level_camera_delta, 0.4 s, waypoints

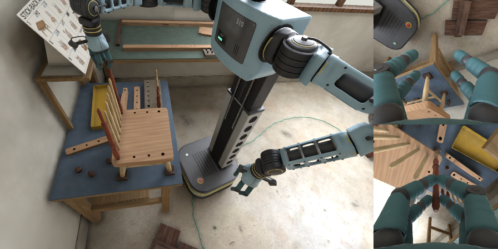R -304 469 673, 0 100 0, -64 0 76, 0, tips 19 -5 130, 19 8 130, -19 12 132, -19 -12 131. L 281 731 300, -20 98 7, -33 0 -94, 50, tips 19 33 131, 19 -33 131, -19 -33 131, -19 33 131. Base. Camera 1595, 7 77 63, 100 -9 0

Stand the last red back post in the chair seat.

R500501500500500500517t500486501i500511501m500507500r500493500 L500500500500500500499t500500500i500500500m500500500r500500500 B500500500
